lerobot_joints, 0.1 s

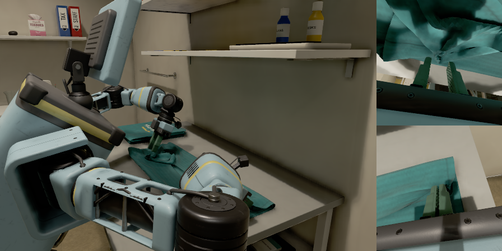R joints 135 70 -108 133 38 -64 78, 549 -294 807, 74 1 -67, 1 -100 0, 3. L joints 137 37 -97 98 123 -102 62, 448 178 845, -48 0 -88, 0 -100 0, 30. Torso joints 250. Base. Camera 55 -799 1236, 48 83 -27, 86 -50 0
{"right_j1.pos": 135.0, "right_j2.pos": 69.6, "right_j3.pos": -108.0, "right_j4.pos": 133.1, "right_j5.pos": 38.0, "right_j6.pos": -63.5, "right_j7.pos": 78.2, "right_grip.pos": 2, "left_j1.pos": 136.9, "left_j2.pos": 37.4, "left_j3.pos": -97.2, "left_j4.pos": 98.2, "left_j5.pos": 123.3, "left_j6.pos": -101.9, "left_j7.pos": 62.3, "left_grip.pos": 28, "t1.pos": 250.3, "forward.pos": 0.0, "left.pos": 0.0, "turn_left.pos": 0.0}

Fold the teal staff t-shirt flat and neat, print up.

{"right_j1.pos": 135.0, "right_j2.pos": 69.6, "right_j3.pos": -108.0, "right_j4.pos": 133.0, "right_j5.pos": 38.1, "right_j6.pos": -63.5, "right_j7.pos": 78.2, "right_grip.pos": 3, "left_j1.pos": 134.8, "left_j2.pos": 36.5, "left_j3.pos": -97.7, "left_j4.pos": 96.3, "left_j5.pos": 124.4, "left_j6.pos": -102.7, "left_j7.pos": 61.4, "left_grip.pos": 28, "t1.pos": 250.2, "forward.pos": 0.0, "left.pos": 0.0, "turn_left.pos": 0.0}
